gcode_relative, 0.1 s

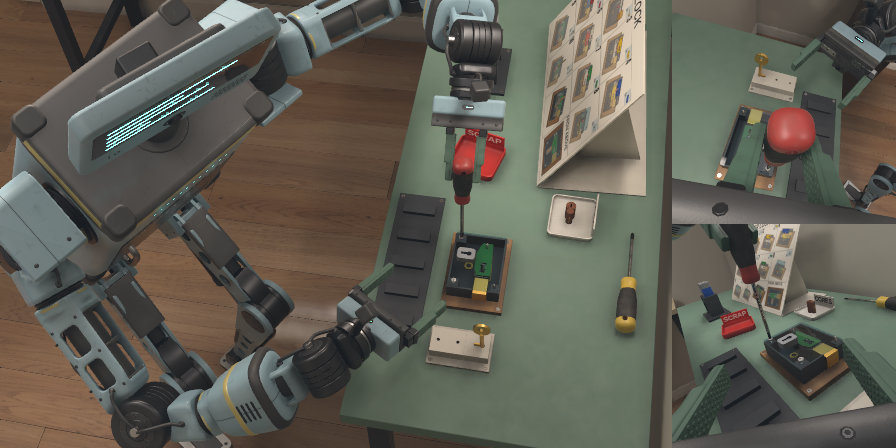R 548 121 941, 2 99 -14, 100 -2 0, 100. L 515 289 1049, 39 -63 -67, -85 -53 0, 33. Base. Camera 1153 -528 2355, -45 38 -81, 73 68 -9

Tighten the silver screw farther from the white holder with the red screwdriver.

T2 G91 G1 X0.2 Y-0.1 Z0.0 A0.1 B0.0 C-3.8 S0.5
